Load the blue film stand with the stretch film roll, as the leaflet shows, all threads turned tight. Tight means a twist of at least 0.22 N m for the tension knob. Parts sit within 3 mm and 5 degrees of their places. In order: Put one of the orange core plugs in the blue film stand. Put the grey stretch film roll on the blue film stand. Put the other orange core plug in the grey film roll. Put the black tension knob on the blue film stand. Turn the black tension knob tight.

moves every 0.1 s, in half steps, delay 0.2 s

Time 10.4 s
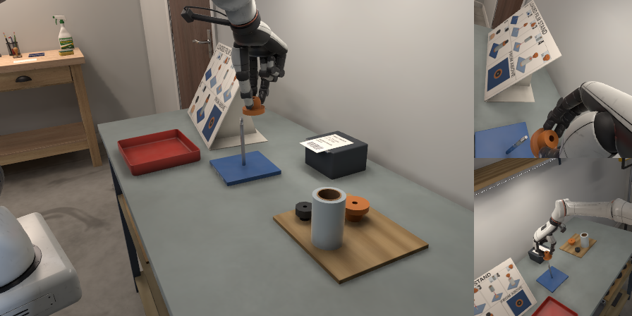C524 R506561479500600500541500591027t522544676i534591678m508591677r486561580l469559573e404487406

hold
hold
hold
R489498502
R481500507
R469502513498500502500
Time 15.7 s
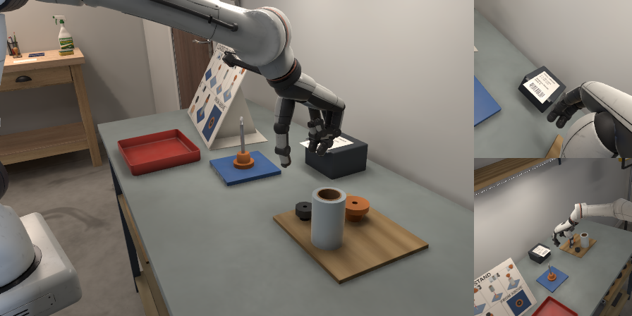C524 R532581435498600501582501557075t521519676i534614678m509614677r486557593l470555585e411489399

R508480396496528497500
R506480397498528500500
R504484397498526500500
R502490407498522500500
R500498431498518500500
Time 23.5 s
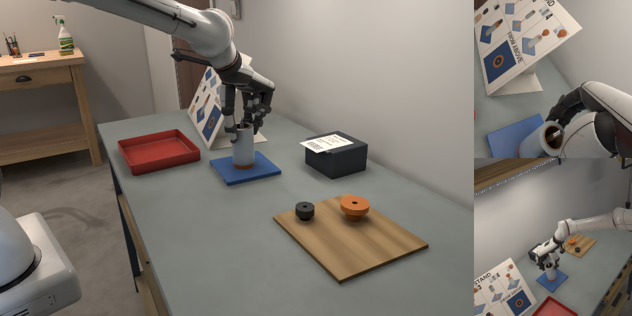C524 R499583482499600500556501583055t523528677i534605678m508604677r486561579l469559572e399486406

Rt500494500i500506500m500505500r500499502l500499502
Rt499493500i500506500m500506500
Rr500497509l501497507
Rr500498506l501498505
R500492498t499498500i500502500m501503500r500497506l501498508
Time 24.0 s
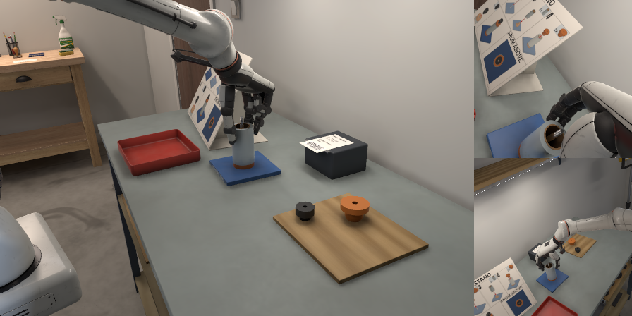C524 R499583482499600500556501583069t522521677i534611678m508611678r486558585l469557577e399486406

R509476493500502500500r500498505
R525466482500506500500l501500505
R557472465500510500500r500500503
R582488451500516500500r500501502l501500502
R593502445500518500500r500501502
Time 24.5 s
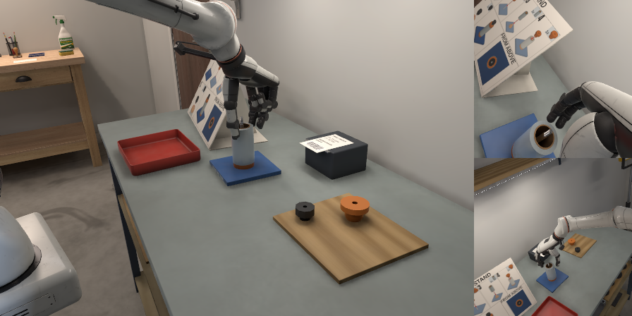C524 R505578478499600500559501580072t521520677i534613678m509613678r486556591l470556584e401486406

R593508445500518500500
R590510438500518498500
R585512432501520496500
R576514424499520496500
R569514417498518498500
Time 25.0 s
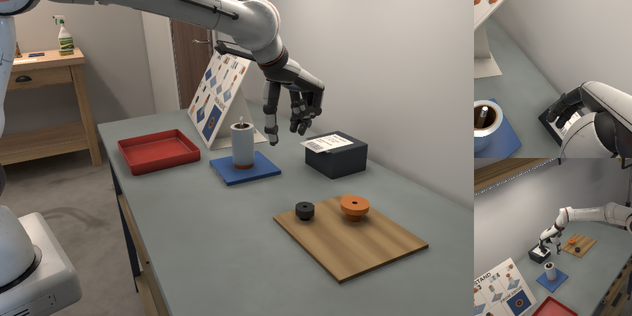C524 R530580463498600501572501569072t521520677i534613678m509613678r486557593l470555585e415492406

R558512411498518498500
R551512403499520496500
R540512399499520496500
R534514396498518498500
R530514396498518498500
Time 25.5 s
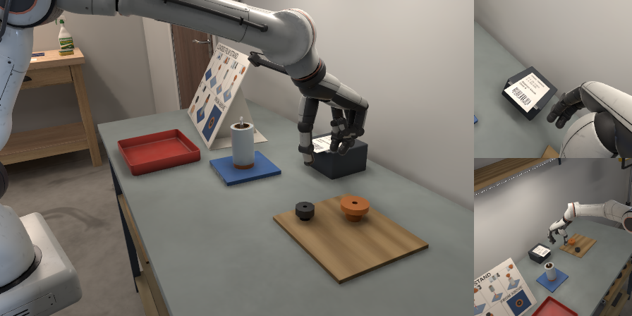C524 R546584438499600500583501555072t521520677i534613678m509613678r486557593l470555585e423495401

R527516401498518498500
R520518422498514498500
R513516447498510500500
R504508474
hold
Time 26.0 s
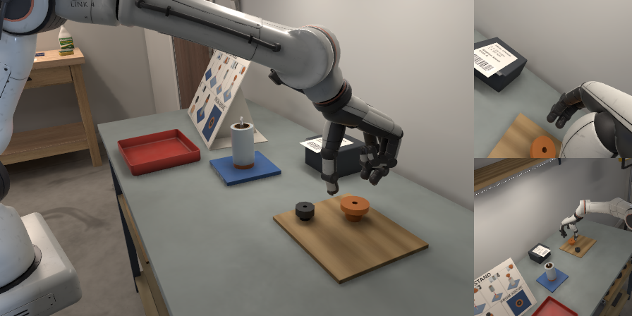C524 R553588416499600501590500543072t521520677i534613678m509613678r486557593l470555585e427497395

hold
hold
hold
hold
R498496502
hold
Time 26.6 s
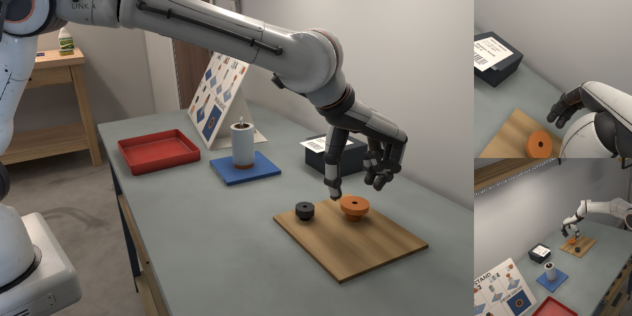C524 R553589415499600500590501543072t521520677i534613678m509613678r486557593l470555585e427497395

hold
R498498502
hold
Rt500501500i500499500m500499500
R498506500m499500500
R498516500t501510499i499495500m499496500r500501499l500500498
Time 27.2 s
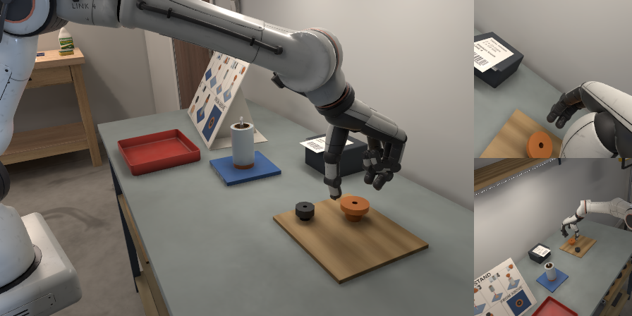C524 R553589415499600500590501543072t521520677i534613678m509613678r486557593l470555585e427497395

R498532500t500503500i500497500m500497500r500500501l500500499
R498548500t500506499i499497500m500497500r499500500
R498542500t499498500m501500500r500500501l500500501
R498520500t500503500i500495500m500495500
R498504500t500503500m500490500
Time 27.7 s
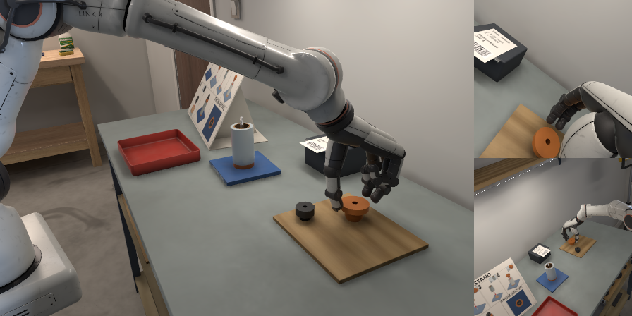C524 R553598415499600500590501543062t522527676i533609678m509610678r486557593l470555584e429499395

Ri500495500
Rt500503500i500495500m500496500
Rt500503500i500495500m500498500
hold
Rt500506499m500497499r500500499l501500499
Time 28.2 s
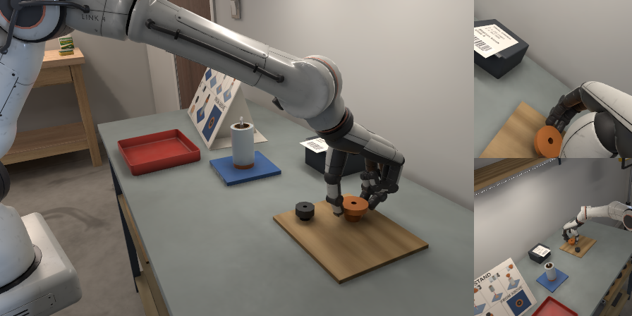C524 R553599415499600500590501543050t522530676i534601678m509601678r486557594l469556585e430499395

Rt501517497i499493499m500492498r500500496l501501496
R493482505t502523495i499490498m500489497
R485462514t501519496m500490497r500500496l501501496
R471446536500496498500i499490497m499489497r500500496l501501497
R456442557500490500500t501515497i499491498m499490497r500500496l501501497
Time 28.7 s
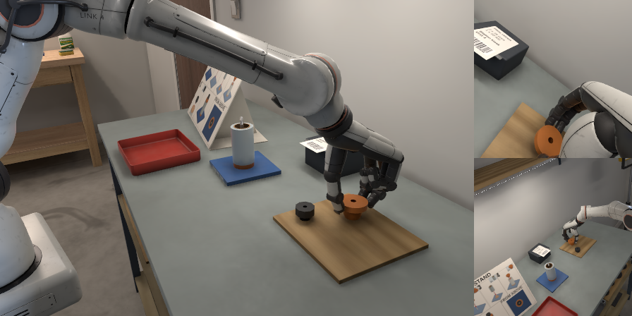C524 R552596417500600500590501543046t522532676i534600678m509600678r486557590l470557581e427498395

R443444571500488500500t501513498i499492499m500492498r499501496l500501497
R440448575500488500500t501512498i499494499r499501496l500500497
R438452579500486502500t500511498m500494498r499501496l500501497
R440454579500486502500t500510498i499495499m500495499r500501496l500501497
R440456579502488502500t500509499i500496499r500501497l500501497
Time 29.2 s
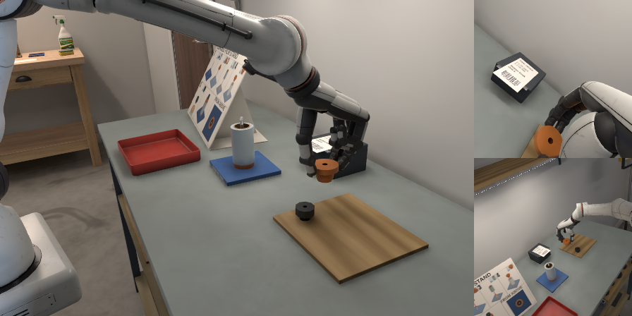C524 R537581437501600499585500553047t522531676i533599678m509599678r486558583l469558575e414490399

R438458579502488502500t500508499r500502498l500501498
R438458579502486502500m500495499r500502498
R437458580502486502500i499497500m500496499
R437460580502488502500t501508499r499502499
R437460580500488502500t501507499
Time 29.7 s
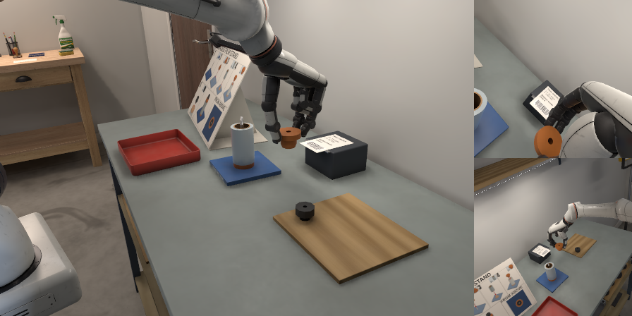C524 R522571456500600500579500562048t521530677i534599678m509599678r486560580l469560573e402486402

R438460579500488502500t501506499i500497499
R440462579502486500500i500498499m500497499r500500501l501499501
R446470568502488500500t500505499r500499502l501499502
R459480552502492502500t500506499r500499502
R474490530502496502500t500508499i500497500m499496499
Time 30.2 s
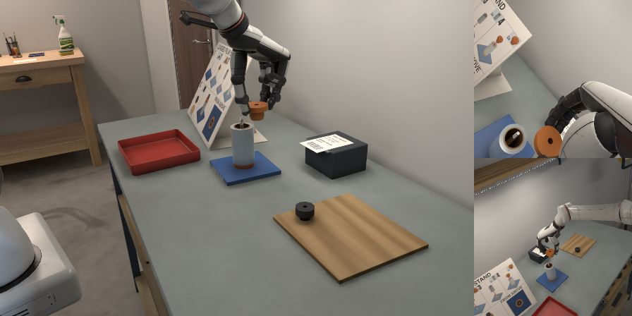C524 R506561477501600499571500570048t522530677i534600678m509599678r486561581l469559573e395484404

Rt500510498i500496499m499495498r500501499l500500499
R498498500t500511498r500501498
Ri499495499l500501498
hold
Rt500511498i499494499m500494499r500501499
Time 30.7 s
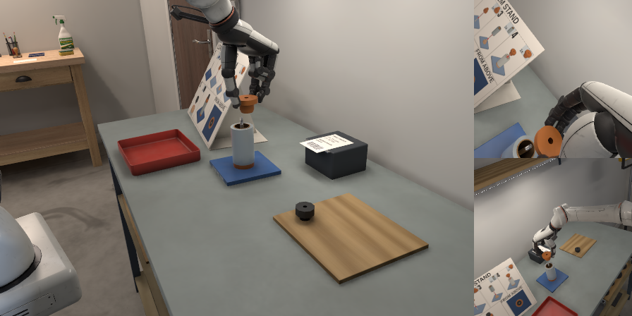C524 R503560481500600500570500571047t522531676i534600678m508599677r486561580l469559573e394484404

hold
R501500496
Ri500495499
Rt501510498
hold
Rt500509499m500495499
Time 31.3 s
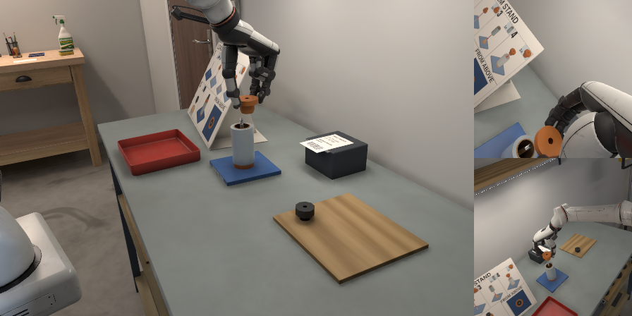C524 R503561481500600500570500571047t522531676i534599678m509599678r486561580l469560572e394484404

R496498501i499496500
R487500504
R481504507t501508499
R478510508500500498500t501506499i499497499m500496499
R484512507t500505499i500498499m500497499r500499501l501499501
R491510503t500504499r500498503l501498503
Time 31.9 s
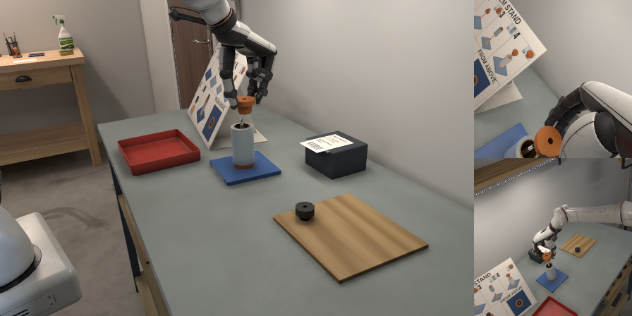C524 R500562482500600500570500571048t522531677i534599678m509599678r486561580l469560572e392484403

R498508500r500498504l501498504
R498510498t500507499
R498510498t500510499i499497500m500496499r499500500l501500500
Rt500511498i499496499m500495498r499501498l501501498
Rr500501497
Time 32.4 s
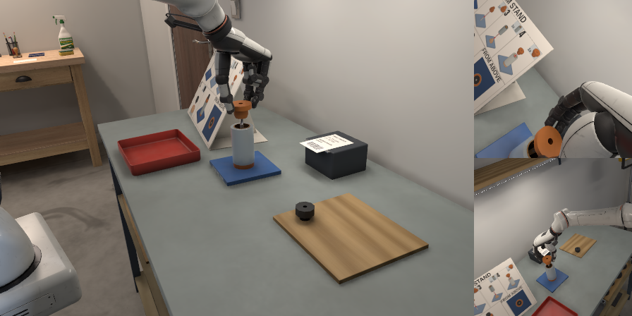C524 R499565483501600500570500571048t522530676i534599678m509599678r486559584l469557576e392484404

Rt500508499r500501497l500501498
Rr500501498l500501498
R498500498t500510499
R498508498r500501499
R498516500t500510499
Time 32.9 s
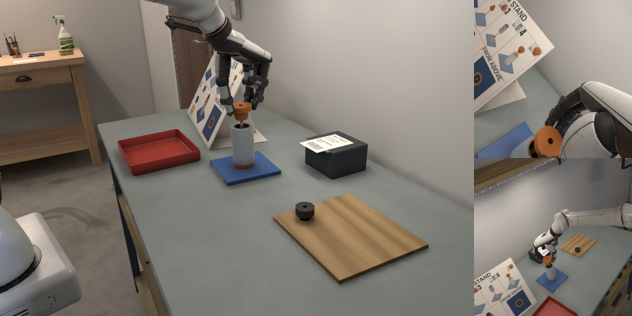C524 R499566483501600500570500571048t522530677i533599678m509599678r486561580l469559573e392484404

R498520500t500509499
R498520498t500508499i500497500m500496499
R498520498t500507499
R500520498t500506499i500498500m500497500r500500501l501500501
R498520500t500505499r500499502l501499502
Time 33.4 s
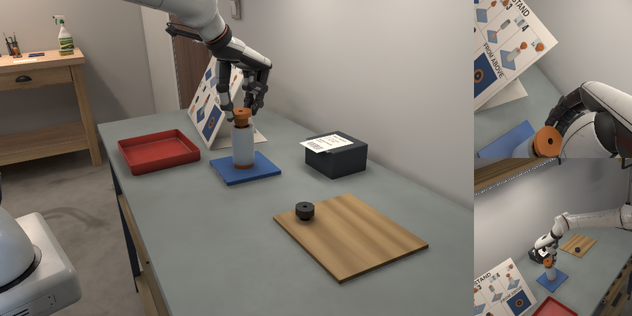C524 R499571483501600500570500571048t522530677i534599678m509599678r486561580l469559572e393484404

R498520498t500503500i500499500m500498500
R498514498t500501500m500499499r500500499l500500499
R500508498t500499500i500501500m500500499r500501498
R498504500t500499500i500501500m500501500
Rt500498500i500502500m500502500
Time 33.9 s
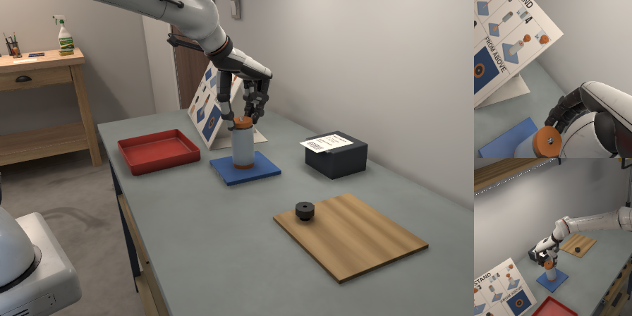C524 R499576483501600500570500571050t521529677i534600678m509600678r486561580l469559573e394484405

Rt500498500i500503500m500503500
Rt500494500i500507500m500507500r500499502l500499502
Rt500493500i500508500m500508500r500498506l501496504
Rt500496500r500498505l501498507
Rm500503500r500498509l501499504
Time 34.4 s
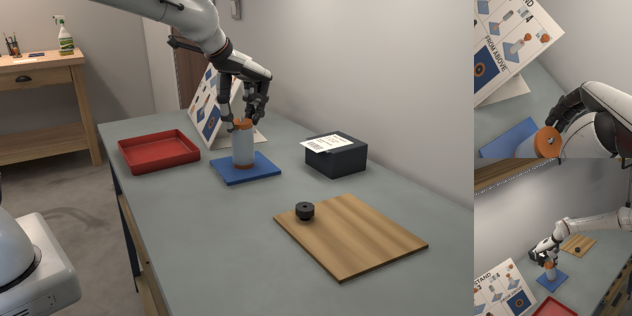C524 R499576483501600500570500571059t521525677i534606678m509605678r486560581l468558573e394484405

R500496498t500507500i500496500m500497500r500498509l501500508
R501478494t500508500i500494500m500495500
R505460485500498500500i500494500m500495500
R518456456500496500500t500504499i500498499m500498499
R531472426500494500500t500501500i500499500m500498500
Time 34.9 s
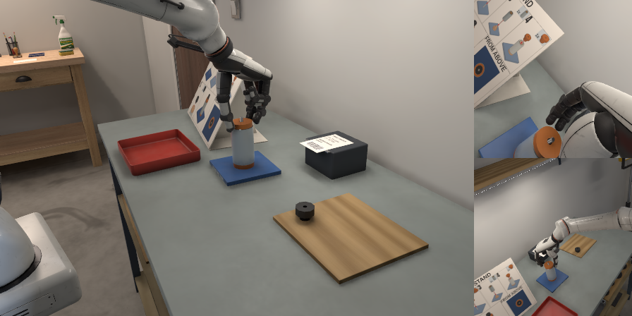C524 R499573482501600500570500571056t521528677i534605678m509606678r486557593l470556584e393484404

R540492408500494500500
R543512402500494500500t500499500
R543526402500494502500
R541534402500494502500
R541536406500494500500
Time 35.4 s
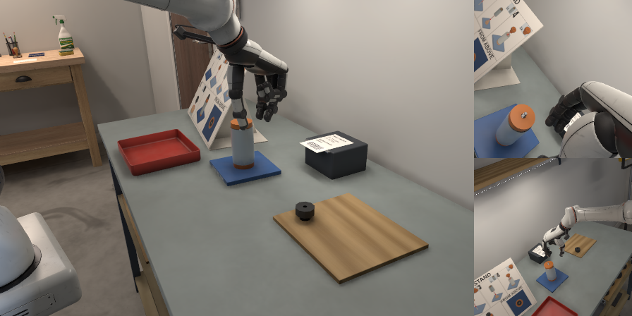C524 R510571459501600500565500576052t521530677i534603678m509603678r486557594l470556584e396484400

R539538405498494500500
R539540405498494500500
R540540408498494500500
R540540408500494500500
R538542411500494500500
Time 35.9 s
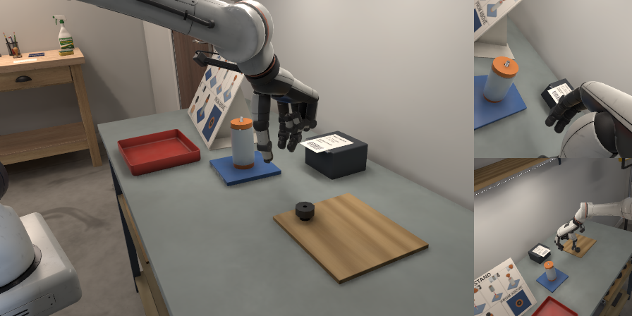C524 R520581436500600500561500579052t521530677i534603678m509603678r486557594l470556584e407488396

R531538426498496500500
R522532445498498500500
R509516471
R502504490
R498498502498500500500
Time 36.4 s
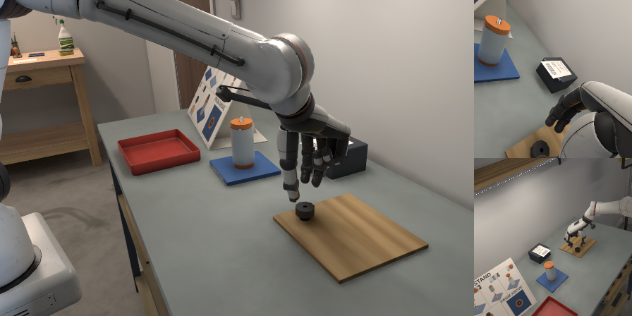C524 R529591416500600501557500582052t521530677i534603678m509603678r486557594l470556584e418492392

hold
Rt500503500i500497500m500498500
R498506502
R497518504t501512498i499494499m500495499r499501497l500500498
R499538504t500501500i500498500m500499500r499500500l500499500
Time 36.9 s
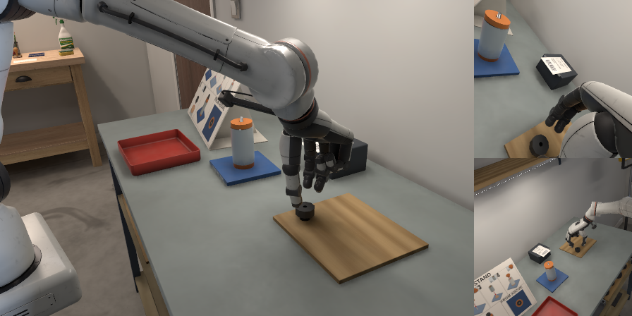C524 R529591416500600500557500582050t521531677i534602678m509602678r486557594l470556584e418492392

R500552502t500507499i500495499m500496499r500500498l500500499
R498542500t499497501i500499500m500499500r500500502l500500501
R496520499t500503500i500495500m500496500
Rt500502501m500496501
R498498500t500504500i500496500
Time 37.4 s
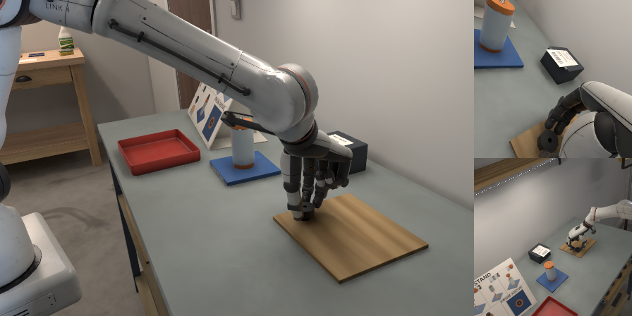C524 R529601417499600500557501582039t522537676i533596678m509598677r486557593l469556584e421494392

Rt500504500i500496500m500495500
Rt500506499m500497499r500500499l501500500
Rt501515496i499493498m500494497r500500496l501500497
Rt502523493i498490497m500491496l501501496
Rt502520494m500493497r500500496
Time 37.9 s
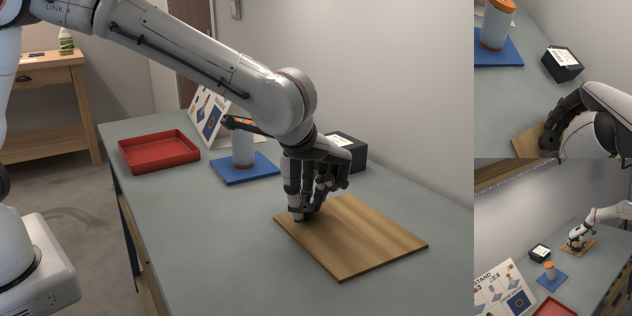C524 R529602417500600500557500582032t521539677i534593678m509593678r486557593l470556584e421494392

Rt501517496m500492498r500500496l501501496
Rt501514497m500493498r500500496
R498496502r500501496l501501497
Rt502514497i499491498m500494498r500501496l500501497
Rt502513497i499492498r500501496l500501497
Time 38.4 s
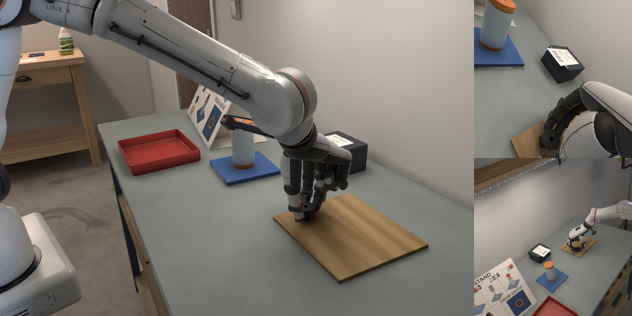C524 R529601417500600500557500582030t521541676i533592678m509592678r486557586l470557578e421494392

Rm500495498r500501496l500501497
Rt501512497i499493498r500501497l500501497
R495490503500498500500t501511497m500496498r499501497
R492472509500496500500m500496499r499502498
R488456520500488500500
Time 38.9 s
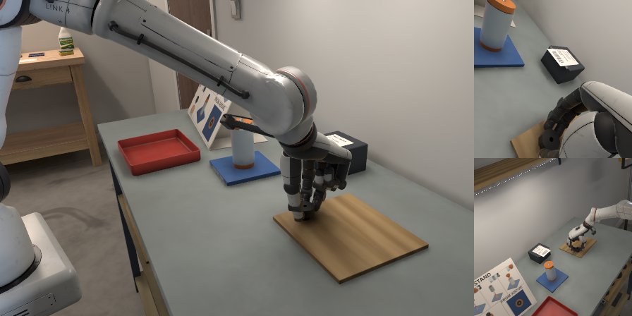C524 R529601417500600500557500582031t522541677i534592678m509592677r486559581l469559573e421494392

R484450536500476500500t501512497r500502499
R478454547500466500500t501514497i499492498m500494498
R475456552500464500500t502516496i499491498
R472458554502464502500t502518495i498490497m500493497
R472458556502462502500
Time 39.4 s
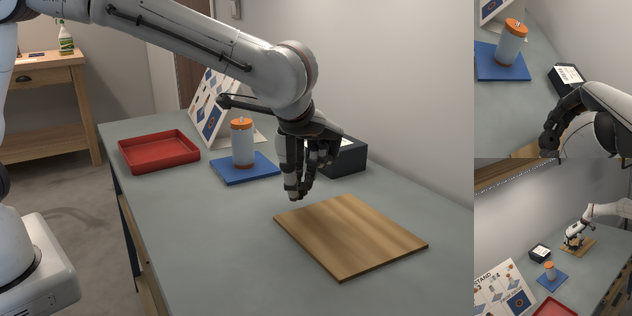C524 R525590426501600500540500592030t521541676i534592678m509592678r486561580l469559573e419493394

R474460556502462502500t502516496m500493498
R474462558500464502500t502517496
R474466556500464502500
R472464558502464502500
R472466556502464502500
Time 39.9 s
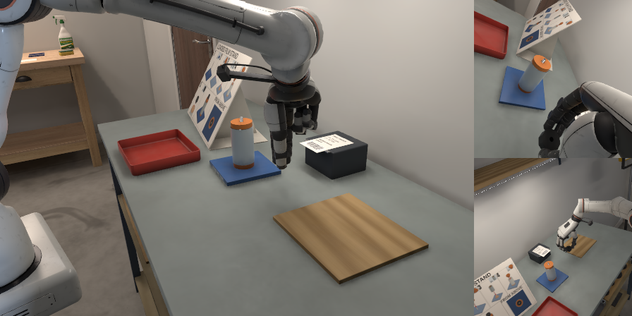C524 R518580441501600499506501600030t521541676i534592678m509592678r486561580l469559573e421494399

R472466558502464502500
R472466558502464502500t502516496i499491498m500494498
R471466560500464502500t502515496
R471468560500464502500
R471468560500464502500t502514496
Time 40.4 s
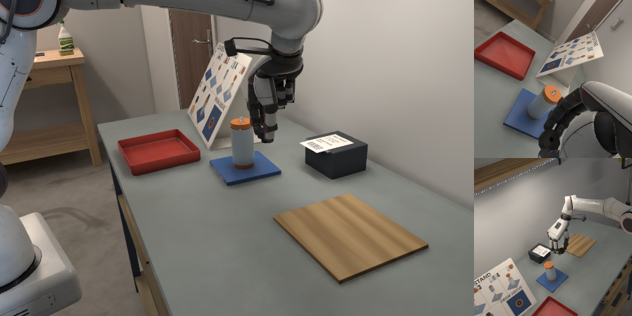C524 R511570456501600500473500596030t522541676i534592678m509592678r486561580l469559573e425497405

R472470558502464502500
R471472560502464502500m500495498
R471476560500464502500
R469480564500464502500t502515496m500494498
R472492558500466502500t502516496
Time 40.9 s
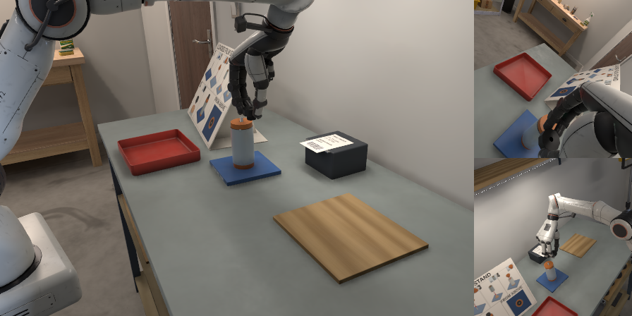C524 R503562473501600500442500581030t522541676i534592678m509592678r486561580l469559573e431503414

R478508545500470502500i498490497
R485516528500478502500
R492510513
hold
hold
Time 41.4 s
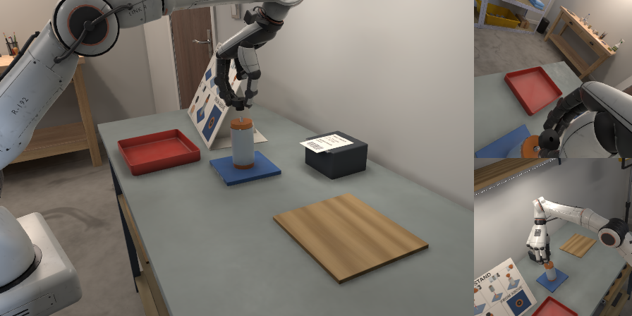C524 R498563485500600500422501563030t522541676i534592678m509592678r486561580l469559573e435510423

hold
hold
hold
R499500496
hold
hold
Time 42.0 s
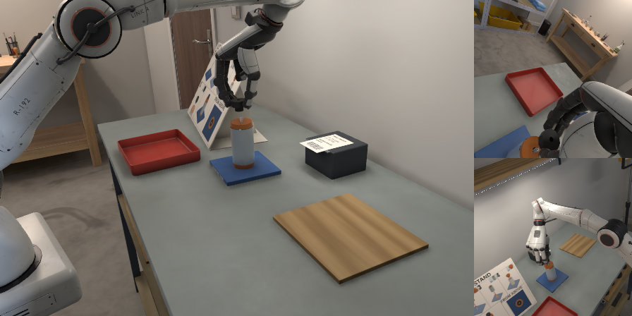C524 R498563485500600500423500563030t522541676i534592678m509592678r486561580l469559573e435510422

hold
R501500494
R504504489
R504510489
R503512492
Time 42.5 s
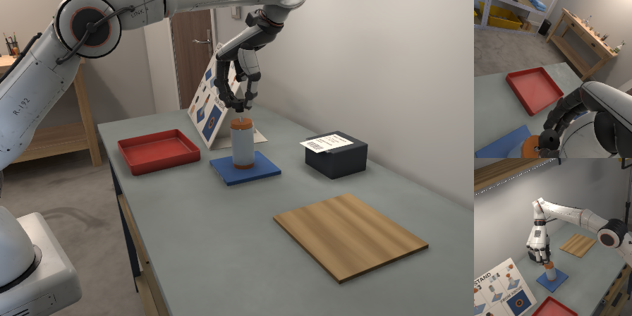C524 R499564483500600500423500564030t522541676i534592678m509592678r486561580l469559573e435510422

R501510496
R498508498498500500500
R498508498
R498508500
R498506500
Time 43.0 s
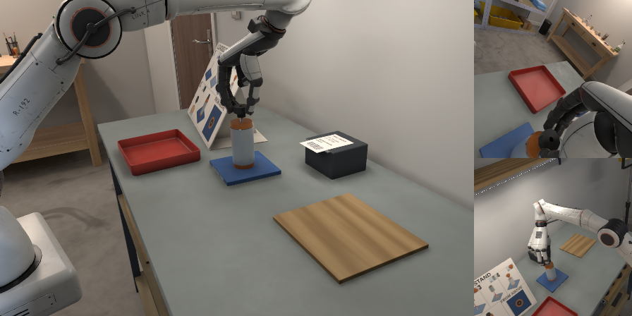C524 R499567483500600499423500563030t522541676i534592678m509592678r486561580l469559573e436510422

hold
R498498498
hold
hold
R498500498500504500500
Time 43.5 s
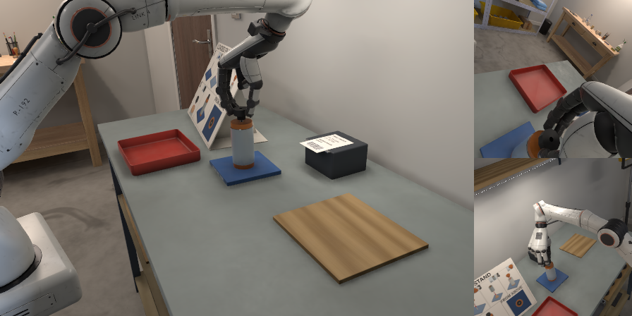C524 R499568483500600499423500564030t522541676i534592678m509592678r486561580l469559573e436510422

R498502498500512500500
R498502498500536500500
R498500498500562498500
R499498496502576498500
R499498496502582498500
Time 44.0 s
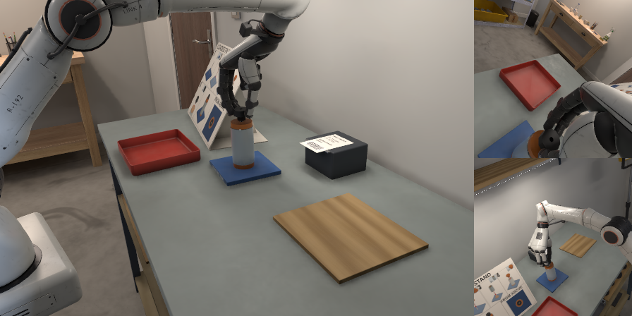C524 R499568483499600498442501581030t521541676i534592678m509592678r486561580l469559573e430503418

R499498496500584498500
R497498495501584496500
R497498495501580496500
R497498495501578496500t503517496i498490497
R496498497501570496500
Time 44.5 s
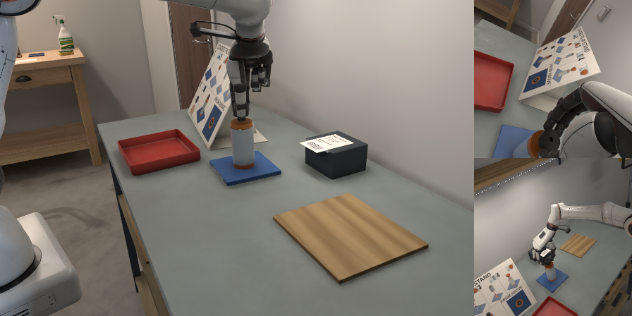C524 R499568482497600499514501599030t521541676i534592678m509592678r486561580l469559573e408489408

R496498497501560496500
R496498497499556496500
R496498497499554496500
R496498497498550498500
R496498497498548500500
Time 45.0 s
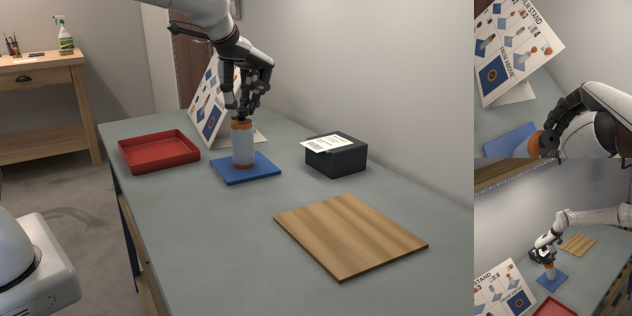C524 R498568482499600501570500572030t522541676i534593678m509592678r486561580l469559573e394484404

R496498499498548500500t503515496
R496500499498548498500
R496500499498548498500
R494500499498550500500
R496500499496556501500
